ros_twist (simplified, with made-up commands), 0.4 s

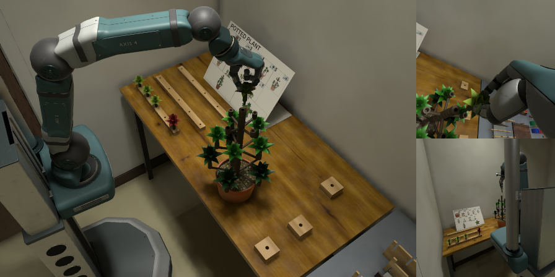R 545 -182 1277, -2 -5 -100, 95 -31 -1, 7, tips 15 32 124, 15 63 124, 7 45 63. Base. Camera 104 -806 1976, 29 56 -77, 88 -47 0

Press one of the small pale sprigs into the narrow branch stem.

twist: {linear: {x: 0.017, y: -0.086, z: -0.101}, angular: {x: -0.02, y: 0.00, z: -0.13}}
gripper: {position: 0.000}
thumb: {thumb_x: 0.000, thumb_y: 0.000, thumb_z: 0.000}
index: {index_x: 0.000, index_y: 0.000, index_z: 0.000}
middle: {middle_x: 0.000, middle_y: 0.000, middle_z: 0.000}
cmd_vel: {linear: {x: 0.000, y: 0.000}, angular: {z: 0.000}}
